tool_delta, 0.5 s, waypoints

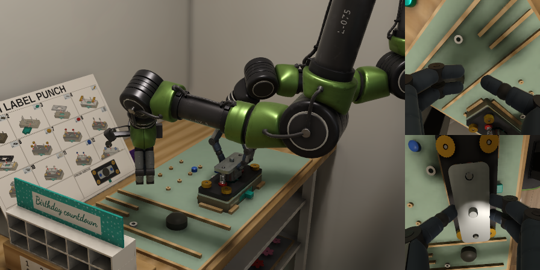R 85 528 1153, 2 100 -1, 85 -2 -52, 38, tips 0 -27 145, 12 28 146, -12 28 146. L -123 519 1023, 0 100 -1, -15 1 99, 20, tips 0 19 129, 12 -18 130, -12 -18 131. Base. Camera 630, 1 37 93, 100 -2 0

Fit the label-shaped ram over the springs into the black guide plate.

R500500512500500500498t500500500i500500500m500500500 L500500500500500500499t500500500i500501500m500500500 B500500500
